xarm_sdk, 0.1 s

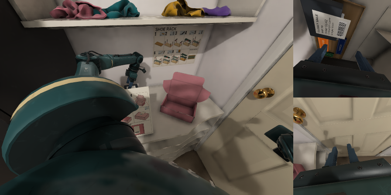R 544 -95 1016, 77 -19 -61, -24 -97 0, 30. L 315 645 927, -36 12 -93, -36 -93 2, 86. Base. Head 55 42. Camera 77 68 1350, 43 61 -67, 82 -57 0
right.set_servo_cartesian([543.8, -94.7, 1016.2, -179.8, -52.7, -13.9])
right.set_gripper_position(232)
left.set_servo_cartesian([314.7, 644.7, 926.6, 178.6, 22.2, -21.9])
left.set_gripper_position(665)
base.move(0.0, 0.0, 0.0)
head.move(55.1, 42.1)

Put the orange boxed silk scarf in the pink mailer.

right.set_servo_cartesian([543.7, -94.6, 1016.1, -179.8, -52.7, -13.9])
left.set_servo_cartesian([276.3, 689.3, 923.2, 182.0, 26.6, -21.0])
base.move(0.0, -0.1, 0.0)
head.move(55.0, 42.0)
